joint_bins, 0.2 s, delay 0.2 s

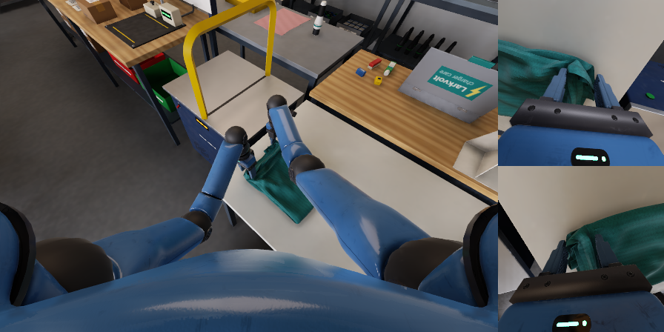R joints -11 45 45 -8 -98 -126, 644 -140 41, -11 -15 -98, -68 -71 19, 52. L joints -22 19 89 12 -107 -18, 496 4 40, -7 -18 -98, 68 71 -18, 52. Torso joints 667. Base. Head 0 60. Camera 97 0 776, 50 0 -87, 0 -100 0

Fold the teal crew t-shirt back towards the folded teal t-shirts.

127 131 123 128 130 129 142 129 130 126 129 127 125 142 128 128 128 128 128 128
